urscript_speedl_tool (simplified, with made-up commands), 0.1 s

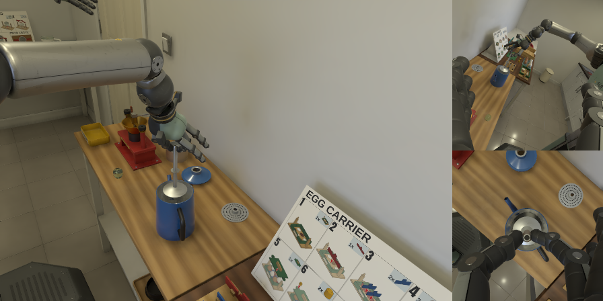R -104 465 731, 11 89 44, 98 -3 -18, 6, tips 0 -13 144, 23 81 144, 0 10 146, -23 81 144. L -529 182 1225, 63 12 -77, -67 -43 -61, 126, tips 0 76 145, 23 -74 147, 0 -74 147, -23 -74 147. Base. Camera 773, 4 54 84, 100 -7 0

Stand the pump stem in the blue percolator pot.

right: speedl(in_tool([-0.086, -0.015, 0.170, 0.00, 0.00, 0.00]), a=5)
right: rq_move(255)
right: set_thumb([0.000, 0.000, 0.000])
right: set_index([0.000, 0.000, 0.000])
right: set_middle([0.000, 0.000, 0.000])
right: set_ring([0.000, 0.000, 0.000])
left: speedl(in_tool([0.000, 0.000, 0.000, 0.00, 0.00, 0.00]), a=5)
left: rq_move(0)
left: set_thumb([0.000, 0.000, 0.000])
left: set_index([0.000, 0.000, 0.000])
left: set_middle([0.000, 0.000, 0.000])
left: set_ring([0.000, 0.000, 0.000])
set_base([0.000, 0.000, 0.00])
